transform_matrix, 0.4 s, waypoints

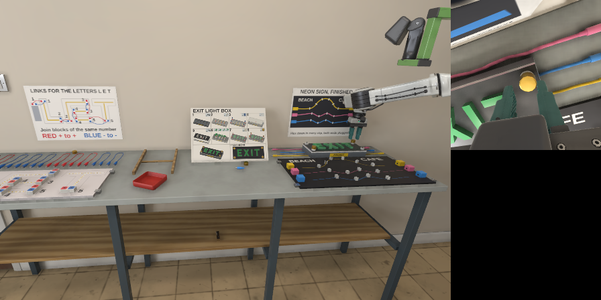R 864 46 90, 1 0 -100, -15 -99 0, 31. Base. Camera -458 991 537, 93 -11 -36, -11 -99 2
matrix: 0.989 -0.148 0.011 0.864 -0.148 -0.989 -0.004 0.046 0.012 0.002 -1.000 0.090; gripper: 0.031
base: 0.000 0.000 0.000

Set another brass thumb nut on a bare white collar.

matrix: 0.979 -0.097 0.178 0.771 -0.098 -0.995 -0.005 0.155 0.178 -0.012 -0.984 0.107; gripper: 0.048
